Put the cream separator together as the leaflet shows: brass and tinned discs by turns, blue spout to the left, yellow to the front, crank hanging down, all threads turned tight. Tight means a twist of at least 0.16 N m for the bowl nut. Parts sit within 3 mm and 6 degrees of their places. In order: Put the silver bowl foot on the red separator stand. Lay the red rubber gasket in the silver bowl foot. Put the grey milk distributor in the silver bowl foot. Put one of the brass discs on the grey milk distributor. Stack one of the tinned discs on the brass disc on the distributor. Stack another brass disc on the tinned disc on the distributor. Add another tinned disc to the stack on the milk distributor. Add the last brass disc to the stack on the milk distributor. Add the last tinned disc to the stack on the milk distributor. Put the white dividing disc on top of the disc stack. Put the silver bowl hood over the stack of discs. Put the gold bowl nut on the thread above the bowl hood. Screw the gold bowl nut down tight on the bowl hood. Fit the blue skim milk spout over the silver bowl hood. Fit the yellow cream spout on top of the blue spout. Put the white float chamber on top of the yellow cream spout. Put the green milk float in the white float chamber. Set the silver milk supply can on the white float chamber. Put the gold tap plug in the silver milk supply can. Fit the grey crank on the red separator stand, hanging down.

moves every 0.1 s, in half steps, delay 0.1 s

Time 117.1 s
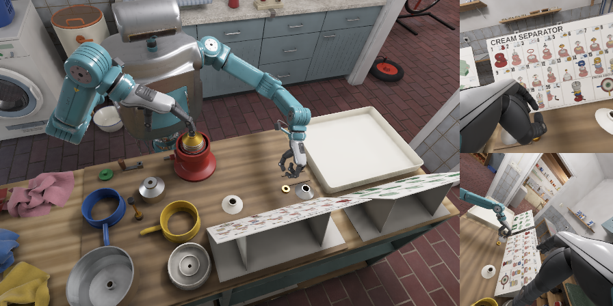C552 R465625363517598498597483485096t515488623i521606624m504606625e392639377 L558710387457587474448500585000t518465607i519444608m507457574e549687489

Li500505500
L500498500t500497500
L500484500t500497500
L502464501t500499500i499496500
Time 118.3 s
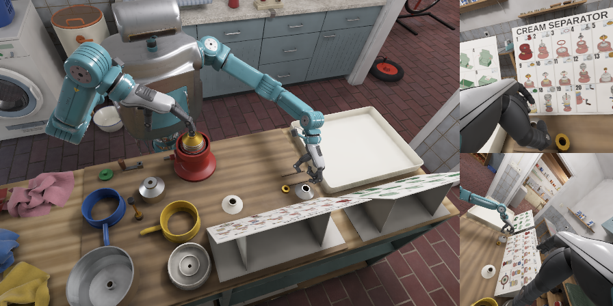C552 R465625363517598498597483485096t515488623i521606624m504606625e392639377 L579716386462586467433500574026t516481607i516425608m507457574e548685484

L530564496501488498500
L519548498501492498500
L509526500
L503510499
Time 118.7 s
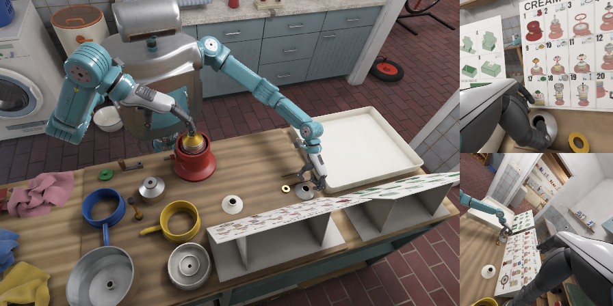C552 R465625363517598498597483485096t515488623i521606624m504606625e392639377 L585728385465587464428499569026t516481607i516424608m507457574e545688480

L500502500498498499500
hold
L500500500500500500500
hold
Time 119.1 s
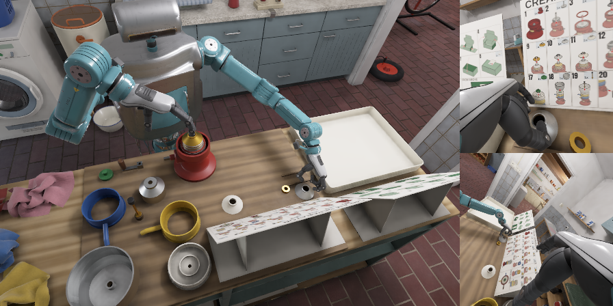C552 R465625363517598498597483485096t515488623i521606624m504606625e392639377 L585729385466587463427500568026t516481607i516424608m507457574e545689481

hold
L498516499
L498530499
L498536499
